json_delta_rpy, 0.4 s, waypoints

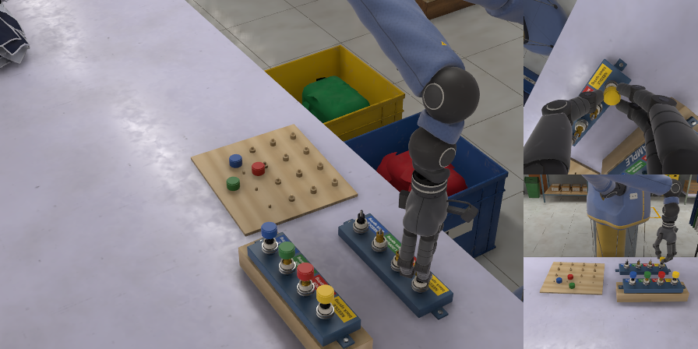R 696 -370 994, 0 1 -100, 100 -8 0, 19, tips 0 -22 177, 15 19 178, -15 20 177. Base. Camera 1848 -162 2124, -71 -32 -62, -38 92 -4

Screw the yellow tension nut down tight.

{"arm": {"position": {"x": 0.6, "y": -0.3, "z": 0.3}, "rotation": {"roll": 0.0, "pitch": 0.1, "yaw": -5.5}, "grip": 0.19, "thumb": {"thumb_x": 0.0, "thumb_y": -5.7, "thumb_z": -0.9}, "index": {"index_x": 0.0, "index_y": 7.9, "index_z": 0.2}, "middle": {"middle_x": 0.0, "middle_y": 6.6, "middle_z": 0.1}}, "base": {"forward": 0.0, "left": -0.1, "turn_left": 0.0}}
